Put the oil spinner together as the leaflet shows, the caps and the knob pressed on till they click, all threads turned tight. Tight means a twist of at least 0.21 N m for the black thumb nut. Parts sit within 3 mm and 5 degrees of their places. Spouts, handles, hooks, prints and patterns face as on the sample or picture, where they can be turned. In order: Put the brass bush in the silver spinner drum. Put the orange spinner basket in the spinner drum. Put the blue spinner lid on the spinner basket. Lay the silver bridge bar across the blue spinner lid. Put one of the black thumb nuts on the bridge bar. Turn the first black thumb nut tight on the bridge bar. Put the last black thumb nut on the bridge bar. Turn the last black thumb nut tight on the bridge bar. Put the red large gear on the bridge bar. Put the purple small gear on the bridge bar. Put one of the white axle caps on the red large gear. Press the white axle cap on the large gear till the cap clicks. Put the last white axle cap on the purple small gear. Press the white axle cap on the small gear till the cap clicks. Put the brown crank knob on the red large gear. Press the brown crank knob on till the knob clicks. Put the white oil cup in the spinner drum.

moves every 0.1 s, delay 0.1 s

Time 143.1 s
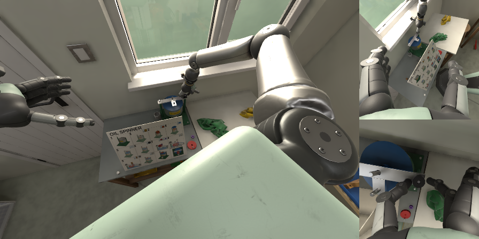C557 R511656404488596525586497550031t500475645i523598634m500524647r477598634e572547350 L428564303553559561565518426126t500576645i523426647m500426647r477426647e362559201

Rt500499500r500502498
Rt500501500i500505495m500498500r500504496
R501500499500502499500t500505500m500494500
R501500500500505499500e497505501
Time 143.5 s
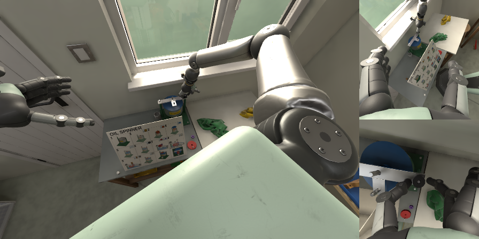C557 R511656404488596525586497550031t500475645i523600632m500523647r477601631e572547350 L428564303553559561565518426126t500576645i523426647m500426647r477426647e362559201

R501500500501509499500t500502499m500497499
R501500499501515499500t500507498i500498502m500489496r500499502e494508502
R500500498500529500500t500514495i500496503m500479491r500497503
R498500498500543500500t500520492i500494505m500472487r500494505
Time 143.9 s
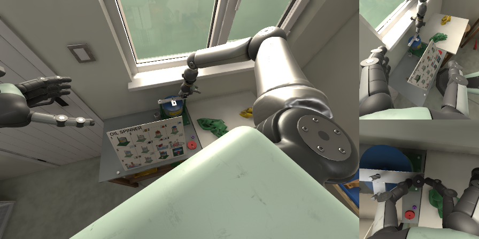C557 R511657404494596527594496533023t500477645i523601630m500518646r477602629e569550351 L428564303553559561565518426126t500576645i523426647m500426647r477426647e362559202

R497500500501551499500t500520492i500494505r500494505
R497499501501552499500t500521492i500494505r500494505
R497499501503553498500t500520492i500493505m500473487r500494505e453507504
R498499502506552496500i500493504r500493505
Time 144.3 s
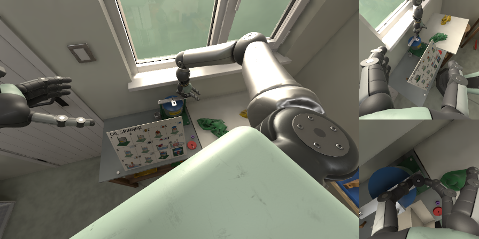C557 R510657404511596525595497470020t500479644i523595635m500517646r477596634e559553353 L428564303553559561565518426126t500576645i523426647m500426647r477426647e363559202

R499499502508549492500i500493504r500493504e437511498
R501500502508545489500t500518493i500493504m500474488r500493504e425512492
R501498502506533490500i500494504r500493504
R502497501504515495500t500517493i500494503m500475488r500493504
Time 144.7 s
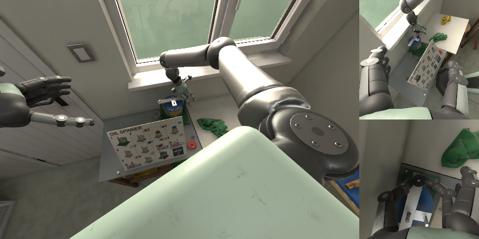C557 R510657404536592516551495414020t500480644i523587640m500517646r477588640e534557352 L428564303553559561565518426126t500576645i523426647m500426647r477426647e363559202

Ri500494503m500475489r500493503
Rt500516494i500494503m500476489r500495502
R502499499500500500500r500496502
R502499499
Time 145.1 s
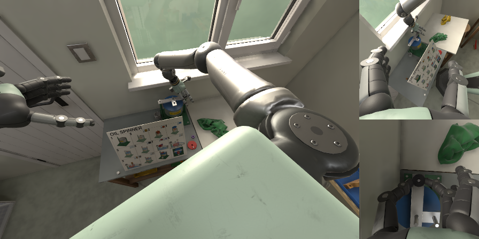C557 R510657404542590514539496408020t500480644i523580644m500517646r477580644e527558350 L428564303553559561565518426126t500576645i523426647m500426647r477426647e363559201

hold
hold
hold
R502499499
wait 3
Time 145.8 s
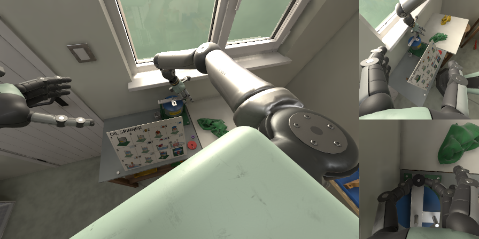C557 R509657404542590514539496408020t500480644i523577645m500517646r477578645e527559350 L428564303553559561565518426126t500576645i523426647m500426647r477426647e363559201

R503498500500498500500t500511496m500484494
R504497500500494500500t500503499m500496499
R504497500501490500500t500499500m500501500
R504497499499485502500
R505496499494472508500t500499500
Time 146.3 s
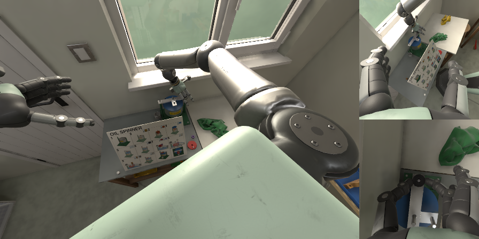C557 R510656404540590518549496413024t500478645i523577645m500519647r477578645e533556352 L428564303553559561565518426126t500576645i523426647m500426647r477426647e363559201

R505497499489459513500m500499500
R504497498490451510500t500498500m500501500
R503499497495448504500t500497500
R503500497499447501500t500498499e541494496
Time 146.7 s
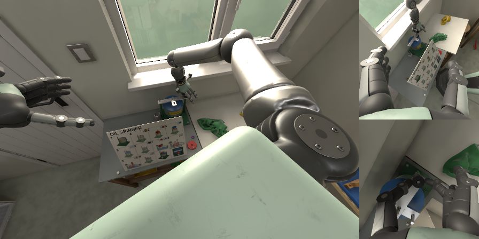C557 R510656404515596523591496458027t500476645i523577645m500520646r477578645e555549353 L428564303553559561565518426126t500576645i523426647m500426647r477426647e362559201

R502499498500447501500
R503500500499447501500i500505498m500502500r500505498
R502501501499451501500t500501501i500514493m500502500r500514492
R502501501500469501500t500500501i500519489m500502500r500514492
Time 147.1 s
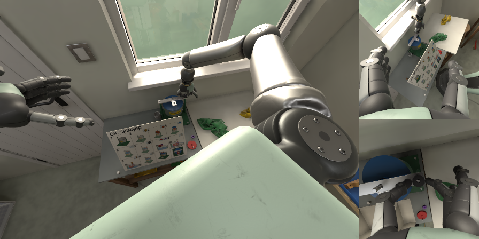C557 R511656404497596527597496525029t500475644i523578645m500521647r477579645e568547351 L428564303553559561565518426126t500576645i523426647m500426647r477426647e363559202

R501500500501488500500i500517489r500513491
R500500499500498500500i500508494m500501500r500512491
R500500499i500504496
Ri500504497
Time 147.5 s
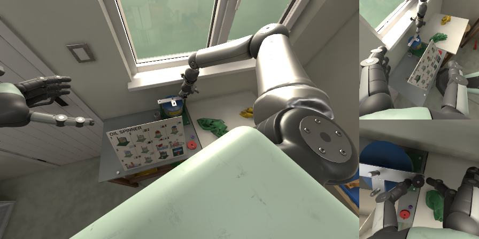C557 R511656404489596526586496551031t500475645i523597634m500523647r477595635e571546350 L428564303553559561565518426126t500576645i523426647m500426647r477426647e362559202

Rt500501500i500506494m500498500r500505496
R501500499501503500500t500504500m500495500
R500500499501506500500m500495500e498507501
R500500498500510500500t500504500
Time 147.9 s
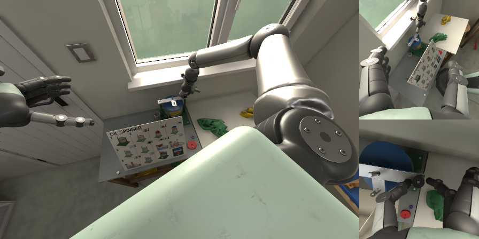C557 R511656404489596526587496549029t500475645i523598633m500522647r477602629e571546350 L428564303553559561565518426126t500576645i523426647m500426647r477426647e362559202

R500500498500516500500t500503499m500494498r500499501
R499500498500530499500t500510497i500502499m500482493r500495505
R498500498500545499500t500517493i500498501m500473487r500494505
R497500500501551499500t500519493i500495504m500473487r500494505
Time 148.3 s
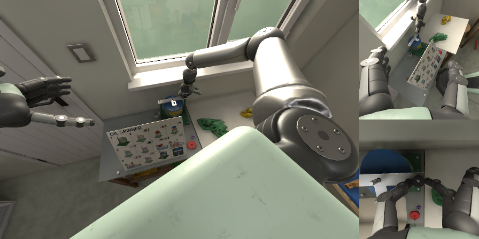C557 R511656404497596527597497524022t500478644i523598633m500518646r477602630e568549351 L428564303553559561565518426126t500576645i523426647m500426647r477426647e362559202

R497499500501552499500t500520492i500494505m500473487r500494505
R497499500504553498500t500519493i500493505r500494505e453510504
R497499501506551496500r500493505
R498499501508548492500i500496503e437512497
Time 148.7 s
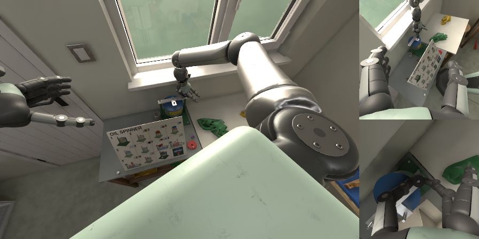C557 R510657404518596523587496450020t500479644i523593637m500517646r477595636e553553353 L428564303553559561565518426126t500576645i523426647m500426647r477426647e363559202

R500500501508544489500t500517493i500495503e425512491
R500498501506531491500m500473487r500496502
R501497500503514496500t500517494i500498501r500496503
R503498500i500498501r500495503
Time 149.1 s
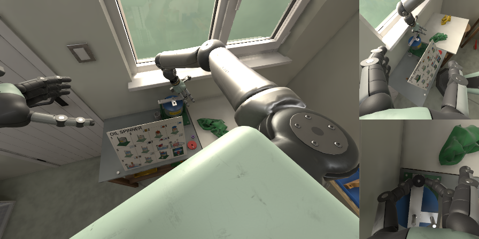C557 R510657404541590514541496409020t500480644i523586642m500517646r477588640e528558350 L428564303553559561565518426126t500576645i523426647m500426647r477426647e363559201

hold
R502499499500500500500t500516494i500497501m500474488r500500499
Rr500500499
R502499499i500497501r500498501
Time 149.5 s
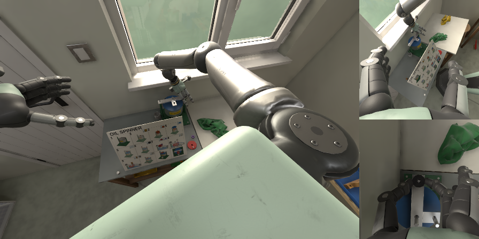C557 R509657404542590513538496408020t500479644i523584643m500517646r477584643e526558350 L428564303553559561565518426126t500576645i523426647m500426647r477426647e363559201

Ri500496502r500495503
hold
R502499499
hold
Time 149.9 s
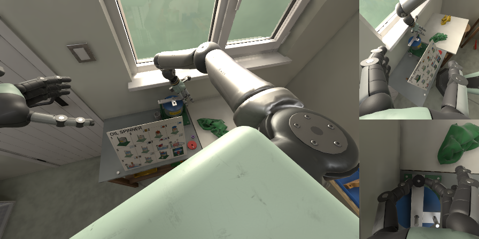C557 R510657404542590513538496408020t500479644i523580644m500517646r477581644e527558350 L428564303553559561565518426126t500576645i523426647m500426647r477426647e363559201

hold
hold
R502498499500497500500t500510497i500499500m500484494
R503497499501494500500t500502499i500499500m500497499
R503497499501490501500t500499500i500501500m500501500
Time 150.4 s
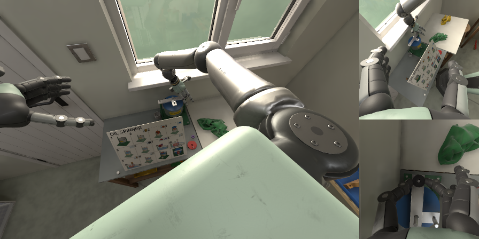C557 R510656404541590515542496409022t500479645i523578645m500518646r477579645e529557350 L428564303553559561565518426126t500576645i523426647m500426647r477426647e363559201

R503497499499484502500i500501500
R503497499493472507500t500499500
R504497498488459512500m500500499
R505498498491451509500t500498500m500501500
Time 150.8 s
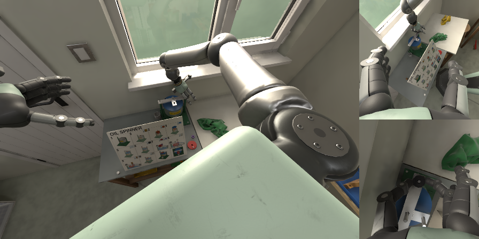C557 R510656404529593521568495427026t500477645i523579645m500520647r477579645e539553353 L428564303553559561565518426126t500576645i523426647m500426647r477426647e363559201

R504499497496448504500t500498499m500501499e547492499
R502500497498448502500t500498499e541494496
R502500498499447501500m500501500
R503500500500446500500
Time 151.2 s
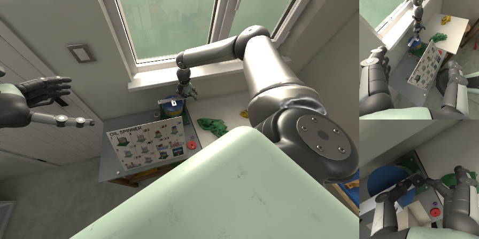C557 R511656404505596527600496496029t500475644i523579645m500521646r477579645e560548352 L428564303553559561565518426126t500576645i523426647m500426647r477426647e362559201

R503501501500451500500t500500501i500510494m500502501r500511494
R502501501499469501500i500516490r500517490
Ri500517489m500502500r500516490
R500500499500498500500r500511492
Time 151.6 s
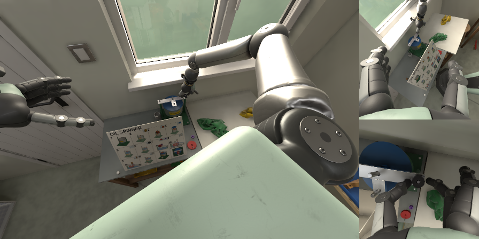C557 R511657404489596525586496550031t500475645i523590639m500522647r477591639e570546350 L428564303553559561565518426126t500576645i523426647m500426647r477426647e362559201

Ri500506495m500501500
Rt500501500i500507494m500499500r500506494
R501500499500503500500t500504500m500496500
R501500498500506500500i500504497e497505501
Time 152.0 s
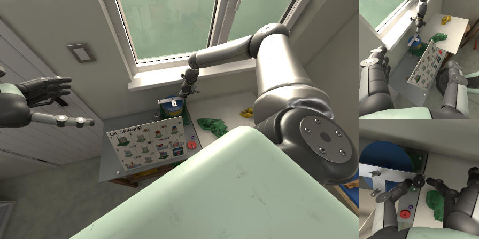C557 R511657404489596526586496550030t500475645i523600631m500523646r477599632e571546350 L428564303553559561565518426126t500576645i523426647m500426647r477426647e363559202

R501500498501510500500t500504500m500496500e498509501
R500500499501516500500t500501500
R500500498500530499500t500507498i500497503m500488496r500502498
R498500498500544499500t500514495i500494505m500478491r500499500
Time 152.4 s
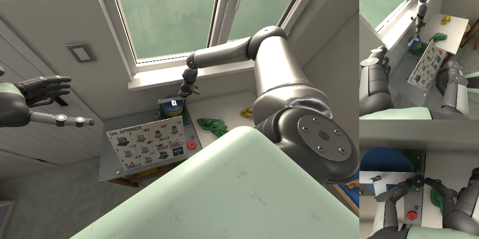C557 R511656404494596527595497532024t500478645i523603629m500519646r477598633e571548350 L428564303553559561565518426126t500576645i523426647m500426647r477426647e362559202

R497500499501552499500t500519492i500494505m500473487r500497503
R497499500501554499500i500494505r500496503
R497499500503553498500t500519493i500494505m500473487r500496503e452510504
R497499501506551496500i500493505r500496503
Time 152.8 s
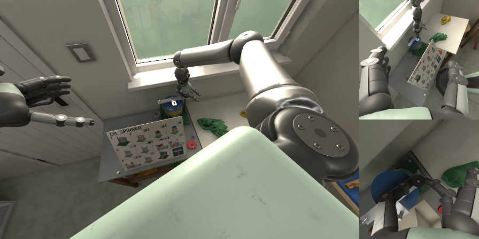C557 R510656404515596524591496458020t500480644i523596635m500517646r477593637e558552353 L428564303553559561565518426126t500576645i523426647m500426647r477426647e363559202

R498499501508548492500i500493505r500496503e438512496
R500500501508544490500t500517494m500474488e427512492
R500499501506530492500t500514495i500495503m500479491
R501497501504513496500t500513496m500480492
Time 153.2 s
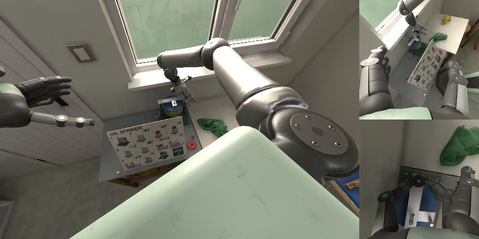C557 R510657404539591515544496410020t500480644i523589640m500517646r477589640e533556352 L428564303553559561565518426126t500576645i523426647m500426647r477426647e363559201

R503498500t500513495m500479491 L503498499
Rt500512496i500497502m500480492
R502499499500500500500t500513495i500497502m500479491
hold
